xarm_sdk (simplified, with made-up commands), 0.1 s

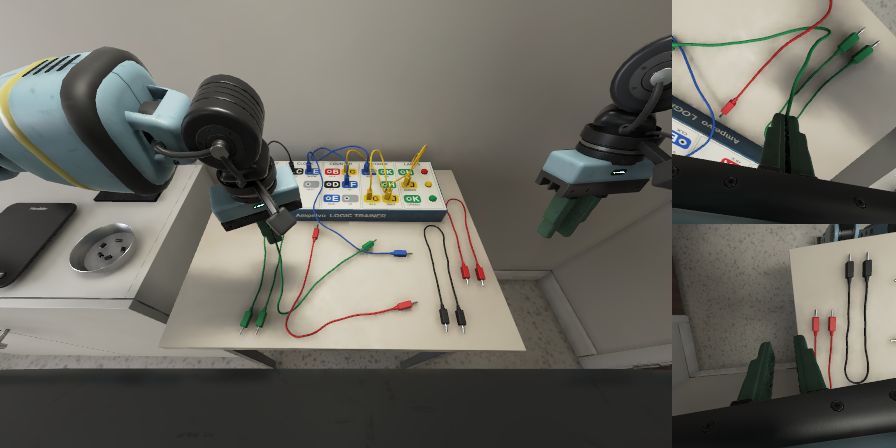R 415 -350 957, -29 -3 -96, -9 100 0, 22. L 425 109 921, 1 -1 -100, -39 92 -1, 2. Base. Head 0 54. Camera 200 0 1263, 59 0 -81, 0 -100 0
right.set_servo_cartesian([415.3, -350.5, 956.7, -179.7, -17.0, -174.8])
right.set_gripper_position(167)
left.set_servo_cartesian([425.5, 108.8, 921.1, -179.4, 0.5, -157.2])
left.set_gripper_position(13)
base.move(0.0, 0.0, 0.0)
head.move(0.0, 53.9)

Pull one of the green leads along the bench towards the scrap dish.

left.set_servo_cartesian([418.6, 130.8, 919.1, -179.6, 0.0, -147.2])
left.set_gripper_position(0)
